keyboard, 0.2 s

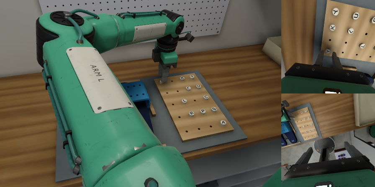R 421 165 485, 0 100 0, 99 0 15, 110. L 97 509 632, 0 100 -1, 24 -1 -97, 28. Camera 565, 2 69 72, 100 -3 0

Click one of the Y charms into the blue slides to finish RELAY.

L> d1 f11
